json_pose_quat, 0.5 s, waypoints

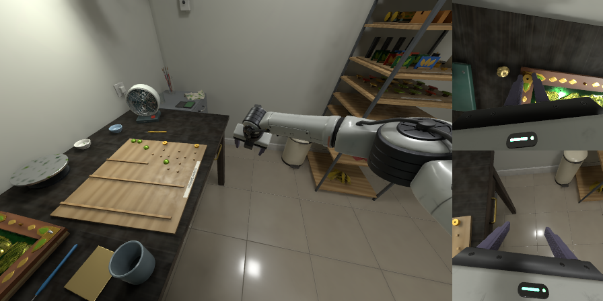R 688 -21 86, 52 0 -85, -22 -97 -14, 96. L -62 820 62, 0 0 -100, 98 21 0, 25. Base. Camera 154 11 527, 75 10 -65, 14 -99 0
{"right": {"position": [0.688, -0.021, 0.086], "rotation": [0.036, -0.954, 0.124, -0.270], "gripper": 0.096}, "left": {"position": [-0.062, 0.820, 0.062], "rotation": [0.001, -0.627, -0.779, 0.000], "gripper": 0.025}, "base": [0.000, 0.000, 0.000]}

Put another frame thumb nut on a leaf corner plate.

{"right": {"position": [0.688, -0.020, 0.086], "rotation": [0.041, -0.954, 0.125, -0.270]}, "left": {"position": [-0.062, 0.820, 0.061], "rotation": [0.001, -0.626, -0.780, -0.001], "gripper": 0.040}, "base": [0.001, 0.000, 0.000]}
